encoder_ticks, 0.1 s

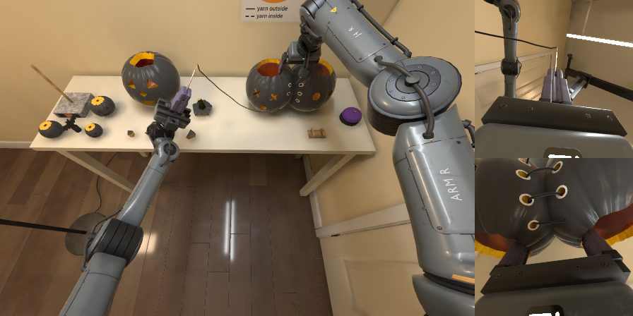R joints 103 17 -127 29 -62 24 123, 770 -369 168, 39 -8 -92, 22 98 0, 90. L joints 49 6 -47 46 35 86 16, 614 30 279, -12 -58 81, 12 80 59, 2. Torso joints 438. Base. Camera 221 -15 631, 45 -11 -89, -24 -97 0
3222,2243,608,2373,1347,2316,3448,90,2602,2115,1513,2573,2448,3028,2232,2,438,0,0,2048

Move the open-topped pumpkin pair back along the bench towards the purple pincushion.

3223,2252,617,2389,1352,2301,3450,94,2602,2116,1513,2574,2449,3027,2233,0,438,0,0,2048
